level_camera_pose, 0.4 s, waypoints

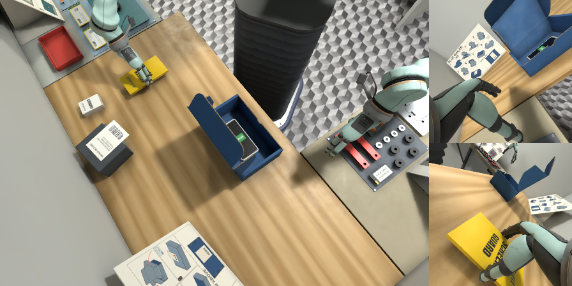R -295 809 537, 1 100 -1, 60 -1 -80, 76, tips 13 -3 105, 17 87 105, 3 86 105. L 306 709 244, 0 100 0, 69 0 72, 80, tips 13 7 104, 18 -86 105, 4 -86 105. Base. Camera 841, -5 95 32, 100 5 0
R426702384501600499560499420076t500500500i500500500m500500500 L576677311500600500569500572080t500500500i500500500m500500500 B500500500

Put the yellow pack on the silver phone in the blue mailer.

R427688384501600499557499418062t501522501i499486503m500491501 L576677311499600500569500572081t500501500
